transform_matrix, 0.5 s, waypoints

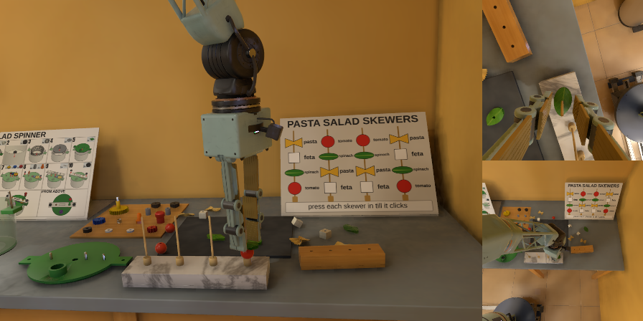R 706 179 101, 0 0 -100, -85 -53 0, 39. Base. Camera 405 -496 404, 40 89 -21, 90 -42 -6
matrix: 0.525 -0.851 0.002 0.706 -0.851 -0.525 -0.004 0.179 0.004 0.000 -1.000 0.101; gripper: 0.039
base: 0.000 0.000 0.000

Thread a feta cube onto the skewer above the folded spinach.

matrix: 0.650 -0.760 0.001 0.724 -0.760 -0.650 0.003 0.193 -0.002 -0.003 -1.000 0.181; gripper: 0.035
base: 0.000 0.000 0.001
